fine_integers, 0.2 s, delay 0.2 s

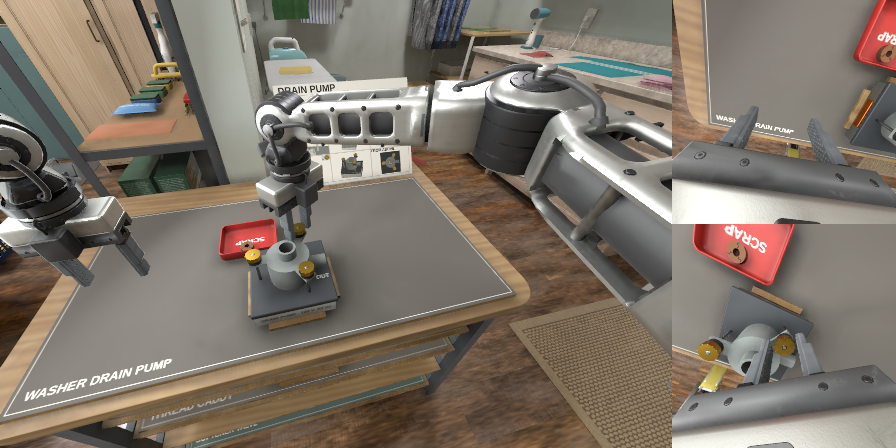R 500 -7 125, 0 0 -100, 67 -74 0, 33. L 429 282 142, 0 0 -100, 7 -100 0, 70. Base. Camera 122 -15 466, 73 -13 -67, -18 -98 0
50023,-735,12464,29311,11258,21,3320,42918,28163,14208,31368,1120,38,6956,0,0,0

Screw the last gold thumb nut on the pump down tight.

50038,-727,12488,29328,11211,29,20,42913,28163,14212,31367,1120,37,6956,-18,-3,0
